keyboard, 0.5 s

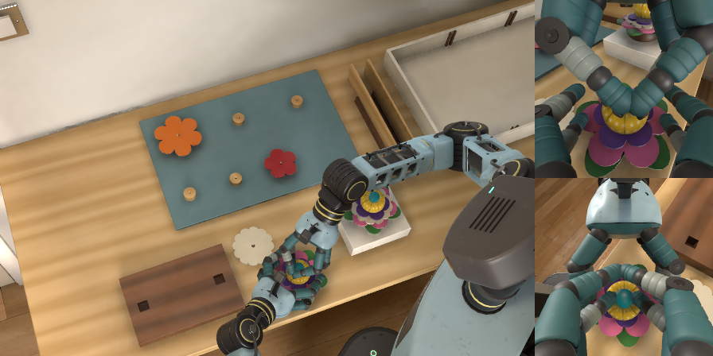R 95 1383 508, -39 74 -54, -81 0 59, 0, tips 19 -7 127, 19 3 125, -19 16 130, -19 -15 130. L 98 1418 515, 52 43 73, 81 0 -58, 81, tips 19 49 131, 19 -49 131, -19 -50 131, -19 50 130. Base. Camera 1476, 2 89 46, 100 -3 0

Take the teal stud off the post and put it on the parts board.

R> r7 L> d1 ring 0 -1 1
